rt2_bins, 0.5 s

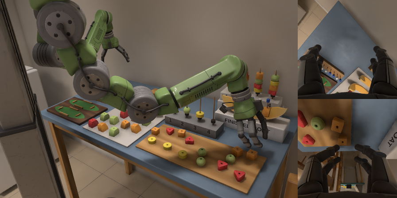R 596 -386 76, 18 -34 -92, 88 48 0, 37, tips 18 -26 146, 18 26 146, -18 26 146, -18 -26 146. L 362 478 175, 15 14 -98, 94 -31 10, 126, tips 18 74 147, 18 -74 147, -18 -74 147, -18 74 147. Base. Camera 37 -910 583, 31 85 -43, 92 -38 -8

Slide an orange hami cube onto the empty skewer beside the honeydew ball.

0 126 124 125 128 128 124 180 128 128 128 128 128 128 128 128 128 128 128 128 128 128 128 128 128 128 0 128 128 128 128 128 128 128 128 128 128 128 128 128 128 128
